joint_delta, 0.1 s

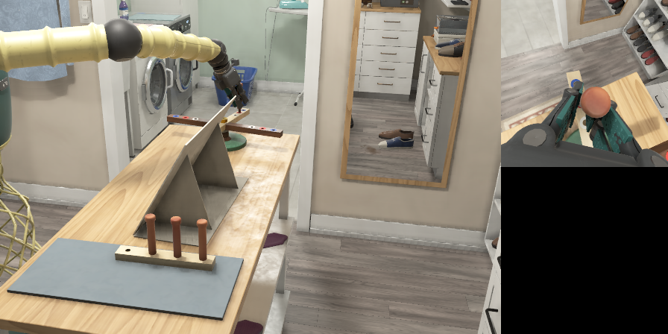R joints 94 -15 69 53 90 49 34, 880 421 122, 39 31 -86, 63 -78 0, 17. Torso joints 696. Camera 891 -1576 715, 2 92 -40, 100 -1 1

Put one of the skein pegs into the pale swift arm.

R502501499505498499506483
